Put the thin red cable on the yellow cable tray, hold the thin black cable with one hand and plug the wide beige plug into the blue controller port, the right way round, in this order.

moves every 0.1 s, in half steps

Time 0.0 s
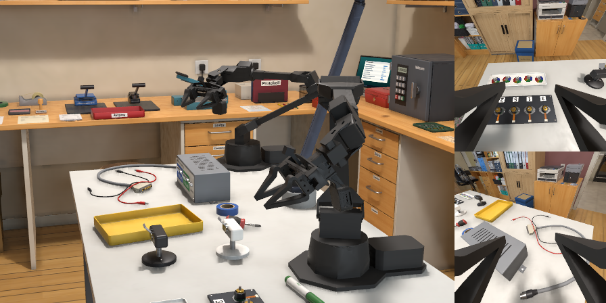C514 R467595783443544431423499563066 L512598539419557485482501598066

R498492500500500502480 L498492498498500502500
R488500490502500500500
R470512474506498496500
R451528455510494490500
R435538437514490488500 L498492498
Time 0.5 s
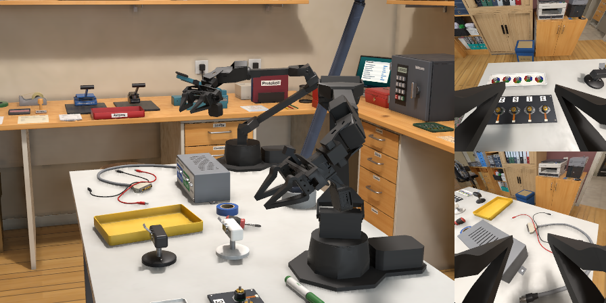C514 R463599778447549431421501562046 L512598539419557485482501598066

R427546427518490488500
R423550421520490490500
R421552417520490488500
R417552415518490488500
R415554415518490488500
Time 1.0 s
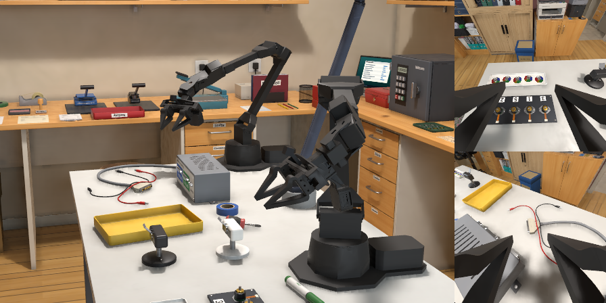C514 R449612763459564435417503556046 L512598539419557485482501598066

R415554415518490488500
R419554417518490486500
R423552417516490486500
R431554425514490490500
R443554437510492496500
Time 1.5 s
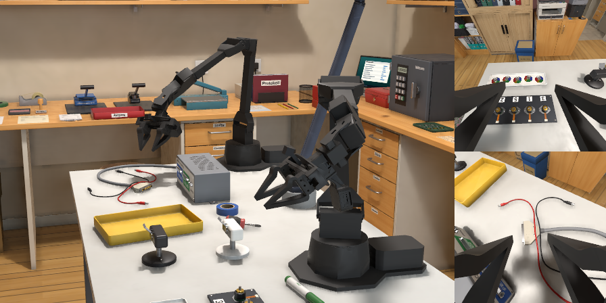C514 R434625748472576441414507550046 L512598539419557485482501598066

R457550451506494500500
R469544462
R480528472
R486510482
hold
